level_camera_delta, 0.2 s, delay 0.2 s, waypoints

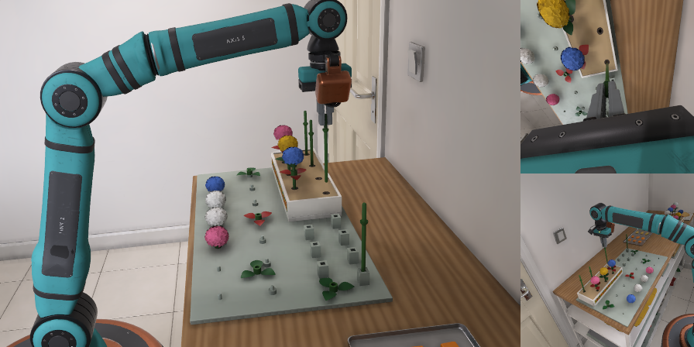R 127 349 1127, 0 100 -1, 99 0 10, 7. Camera 595, -3 39 92, 100 7 0

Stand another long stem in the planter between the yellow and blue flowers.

R490514588501501500497
